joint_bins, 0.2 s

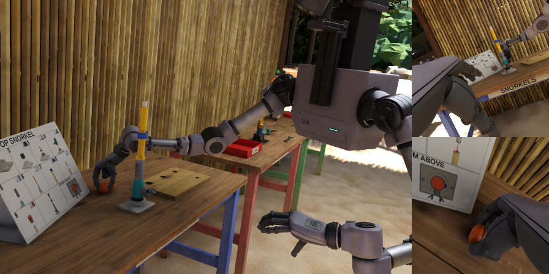R joints 38 24 52 10 -63 46, 629 -528 30, 9 28 -96, 60 -78 -17, 36, tips 15 21 124, 23 71 126, 5 71 125, -12 41 59, -27 38 54. L joints -13 32 101 -72 57 108, 390 182 121, 17 -64 -75, -52 59 -62, 96, tips 15 12 123, 26 -105 124, 5 -106 125, -16 -106 122, -40 -102 103. Torso joints 409. Base. Camera 1113 832 587, -55 -80 -22, -83 54 11

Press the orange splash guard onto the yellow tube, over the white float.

127 130 138 130 121 131 56 128 128 128 128 128 128 128 128 128 128 129 127 128 128 127 128 128 128 128 128 128 255 128 128 128 128 128 128 128 128 128 128 128 128 128 128 128 128 128 128 128
